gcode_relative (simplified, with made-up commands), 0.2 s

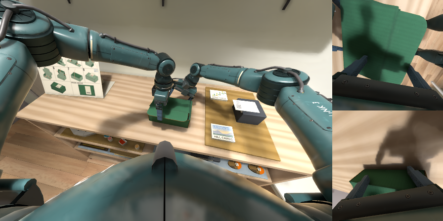R 585 -73 48, -2 41 -91, -22 -89 -39, 105. L 451 10 124, -5 3 -100, -97 22 5, 108. Base. Head -1 49. Camera 106 -1 513, 65 -1 -76, -1 -100 0

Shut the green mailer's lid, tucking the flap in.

T2 G91 G1 X6.9 Y-0.8 Z-5.8 A-1.6 B-6.4 C0.0 S107.1
